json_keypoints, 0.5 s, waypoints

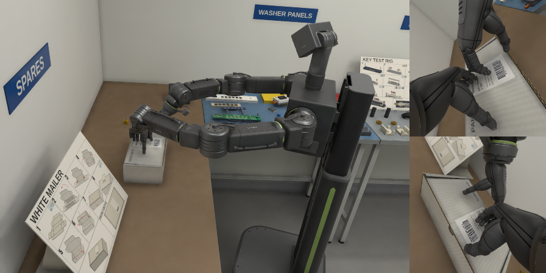R 609 144 907, -1 -2 -100, 75 66 -2, 50, tips 13 8 104, 17 71 106, 4 70 105, -11 71 102, -24 72 92. L 651 214 896, -1 2 -100, -55 84 3, 81, tips 13 10 103, 18 -90 104, 3 -91 105, -11 -90 102, -24 -88 86. Base. Camera 128 1381 1709, 19 -84 -51, -96 -27 8
{"right": {"points": [611.0, 145.7, 1027.2, 583.1, 120.4, 908.0, 635.4, 166.9, 906.4], "thumb": [12.8, 8.0, 104.4], "index": [17.4, 70.9, 105.6], "middle": [3.8, 70.3, 105.1], "ring": [-10.8, 71.1, 102.4], "little": [-23.5, 72.2, 91.7]}, "left": {"points": [652.8, 211.8, 1015.8, 623.7, 256.5, 897.1, 678.8, 172.4, 894.6], "thumb": [12.7, 10.4, 103.3], "index": [18.1, -89.7, 103.6], "middle": [3.2, -90.7, 104.6], "ring": [-11.0, -90.4, 102.4], "little": [-23.6, -87.7, 85.9]}, "base": [0.0, 0.0, 0.000]}

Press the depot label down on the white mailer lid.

{"right": {"points": [613.4, 144.9, 1010.4, 582.3, 116.5, 892.7, 633.4, 164.3, 888.5], "thumb": [12.8, 7.4, 104.7], "index": [17.4, 70.7, 104.7], "middle": [3.8, 69.6, 105.1], "ring": [-10.7, 71.3, 102.4], "little": [-23.6, 72.4, 91.7]}, "left": {"points": [655.2, 211.0, 1009.5, 623.8, 257.5, 892.1, 679.1, 173.6, 887.2], "thumb": [12.8, 10.4, 103.4], "index": [18.1, -89.6, 103.7], "middle": [1.2, -90.1, 106.2], "ring": [-10.9, -90.4, 102.4], "little": [-23.6, -87.9, 85.8]}, "base": [0.0, 0.2, 0.000]}
